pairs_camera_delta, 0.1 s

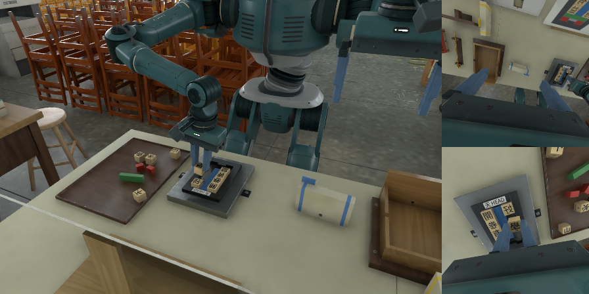R -53 44 780, -8 80 59, -88 -33 34, 23. L 244 -73 458, 2 84 54, -91 -21 36, 110. Base. Camera 538, -2 -84 -54

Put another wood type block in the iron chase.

R: position x=+4 y=+11 z=+3 rotation rx=-0.2 ry=-2.5 rz=-1.7 grip=-10 | L: position x=+0 y=+0 z=+0
